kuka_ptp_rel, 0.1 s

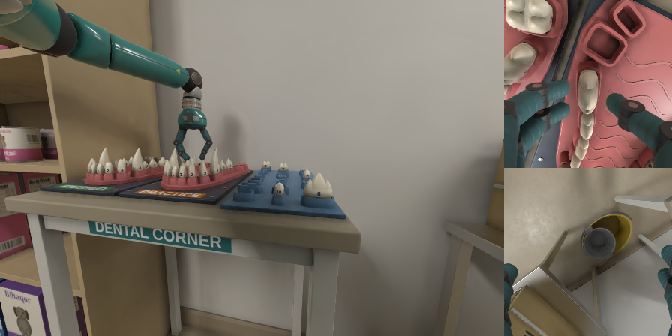R joints 142 58 -79 102 121 -98 -13, 433 -72 196, 0 0 -100, 0 100 0, 126, tips 0 -75 146, 12 74 147, -12 74 147. L joints 120 115 -98 85 -75 88 -43, 412 603 48, -1 0 -100, 80 -60 0, 33, tips 0 25 146, 12 -24 147, -12 -24 147. Torso joints 377. Base. Head 46 8. Camera 159 66 88, 69 71 -14, 72 -70 0

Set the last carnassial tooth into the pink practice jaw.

L: PTP_REL {A1 0.75, A2 0.13, A3 1.84, A4 0.66, A5 -0.31, A6 2.31, A7 -0.46}
L: GRIP(35.0)
